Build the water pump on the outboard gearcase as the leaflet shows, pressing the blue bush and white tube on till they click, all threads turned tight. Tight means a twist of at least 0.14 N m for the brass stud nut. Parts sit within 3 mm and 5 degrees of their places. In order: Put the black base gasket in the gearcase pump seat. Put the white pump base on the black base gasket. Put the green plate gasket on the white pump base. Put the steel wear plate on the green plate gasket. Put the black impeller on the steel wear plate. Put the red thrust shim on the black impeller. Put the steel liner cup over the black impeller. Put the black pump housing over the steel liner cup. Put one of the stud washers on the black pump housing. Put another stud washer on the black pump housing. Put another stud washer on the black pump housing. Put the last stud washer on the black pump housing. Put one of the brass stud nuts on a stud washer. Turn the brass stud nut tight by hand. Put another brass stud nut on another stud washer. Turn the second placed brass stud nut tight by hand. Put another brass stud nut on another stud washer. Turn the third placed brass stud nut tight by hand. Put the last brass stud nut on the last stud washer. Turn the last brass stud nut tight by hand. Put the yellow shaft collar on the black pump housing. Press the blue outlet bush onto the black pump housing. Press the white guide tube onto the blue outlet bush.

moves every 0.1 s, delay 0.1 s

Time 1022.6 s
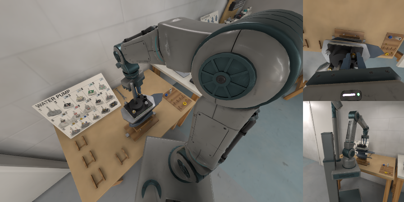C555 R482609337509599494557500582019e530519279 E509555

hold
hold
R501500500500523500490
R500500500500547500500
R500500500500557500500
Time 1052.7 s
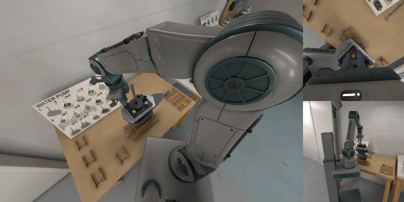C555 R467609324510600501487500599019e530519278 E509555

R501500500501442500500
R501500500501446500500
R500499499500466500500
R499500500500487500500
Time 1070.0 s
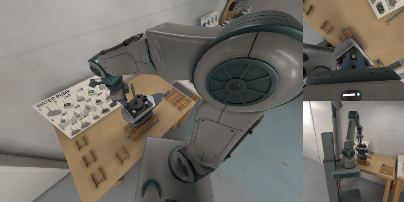C555 R467609324510599503476500597019e530519278 E509555

R501500500500442500500
R500500500500446500500
R500500500500466500500
R500500500500487500500
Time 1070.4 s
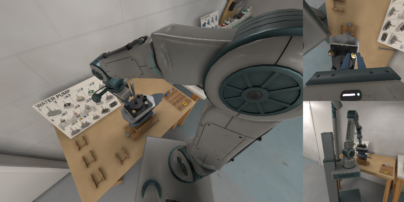C555 R467609324505599509415500552019e532518274 E509555

hold
hold
R500499500500524500490
R500499500500547500500
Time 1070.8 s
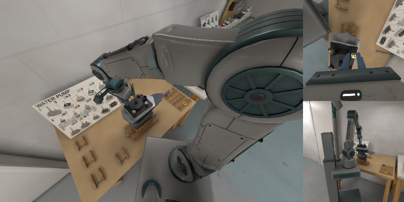C555 R467609324505599509414500551019e533518274 E509555

R501500499500557500500
R501500499500557500500
R501500499500557500500
R501500499500558500500
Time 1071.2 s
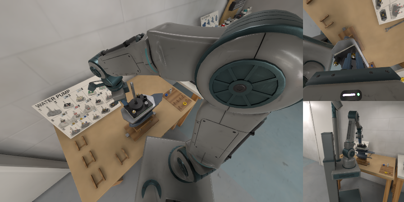C555 R467609324510600503478500597012e531519277 E509555

R501500499500558500500
R501500499499558500500
R501500499499558500500
R501500499500554500500
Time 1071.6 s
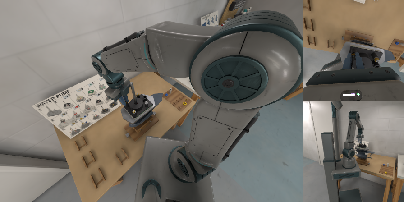C555 R467609324508600494558500581012e529519279 E509555

R501500499500534500500
hold
R501500499499502500500
hold
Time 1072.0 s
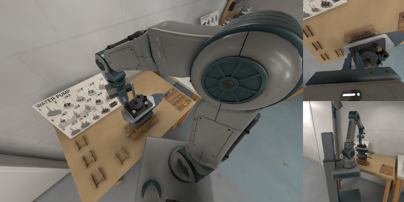C555 R467609324505600492586500552012e530519278 E509555

R501500499500496499510
R501500499500476499507
R501500499500455500500
R500500501500444500500
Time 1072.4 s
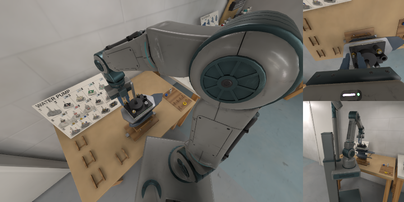C555 R467609324507599493572500569019e529519279 E509555

R500500500500442500500
R500500500500443500500
R500500500500443500500
R500500500500443500500
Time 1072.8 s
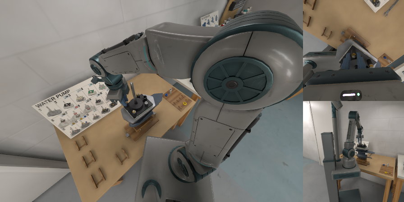C555 R467609324510599500497500600019e530519278 E509555

R500500500500442500500
R501500500500442500500
R500499501500446500500
R500500500500466500500
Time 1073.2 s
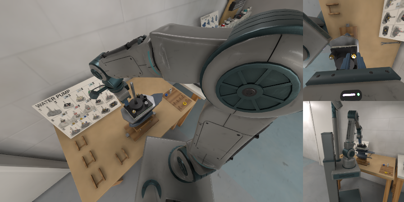C555 R467609324507599508424500565019e532518275 E509555

R500500500500487500500
hold
hold
R500500500500524500490
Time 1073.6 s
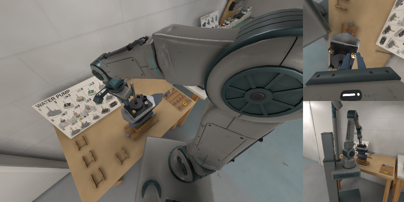C555 R467609324505599509412500548019e533518274 E509555

R500500500500547500500
R500500500500557500500
R501500500500558500500
R501500500500558500500
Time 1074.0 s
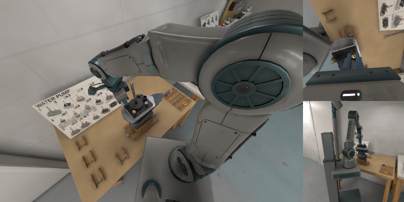C555 R467609324509599504458500591012e531519276 E509555

R501500500500557500497
R501500499500557500497
R501500499500557500497
R501500499500558500497
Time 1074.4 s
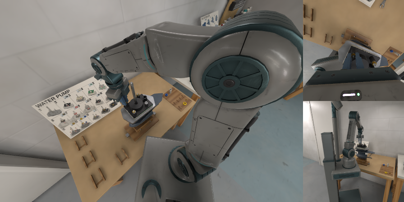C555 R467609324509600496540500592012e530519279 E509555

R501500499500554500497
R501500499500534499497
R501500499500513499497
hold
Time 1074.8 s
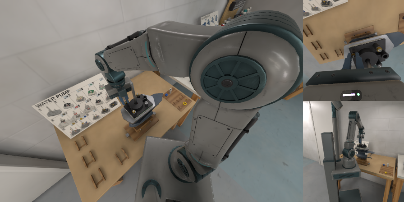C555 R467609324505600492585500552012e530519279 E509555

hold
R501500499500476500507
R501500499500453500500
R501500500500442500500
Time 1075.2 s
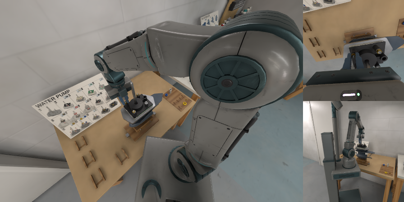C555 R467609324507600493573500569019e529519279 E509555

R500500500500442500500
R500500500500442500500
R500499500500443500500
R500499500500443500500
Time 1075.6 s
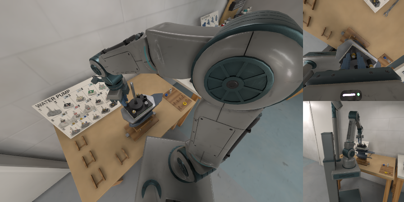C555 R467609324510600501497500600019e530519278 E509555

R500500500500442500500
R500500500500442500500
R500500500500446500500
R500500500500466500500
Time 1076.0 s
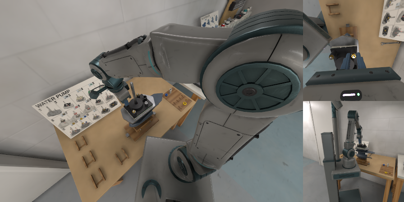C555 R467609324507599508424500565019e532518276 E509555

R500500500500487500500
hold
hold
R500500500500524500489
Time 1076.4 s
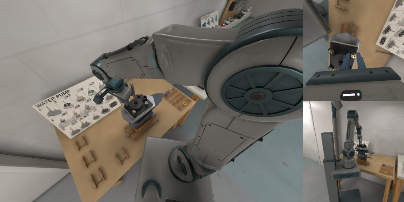C555 R467609324505599509412500548019e533518274 E509555

R500500500500547500500
R501500500500557500500
R501500500500558500500
R501500500500558500495
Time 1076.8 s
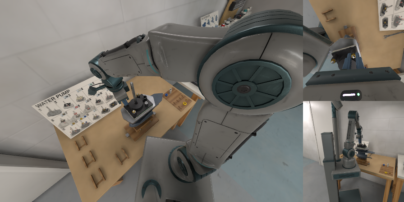C555 R467609324509599504458500591012e531519276 E509555

R501500500500557500504
R501500499500557500500
R501500499500557500500
R501500499500558500500
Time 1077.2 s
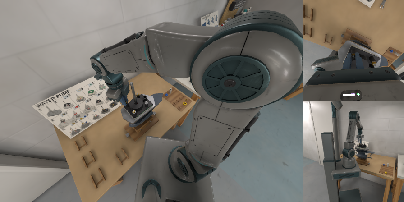C555 R467609324509600496539500592012e530519279 E509555

R501499499499554500500
R501499499499535500500
R500500500501490500500
R500500501501479500490
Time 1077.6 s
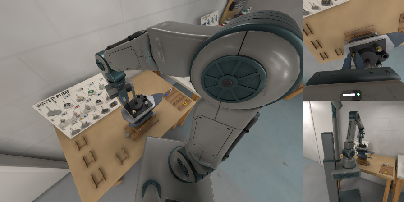C555 R467609324505600492583501555013e530519279 E509555

R500500500500490500494
hold
hold
R500500501500504500500
R499500501500508500500
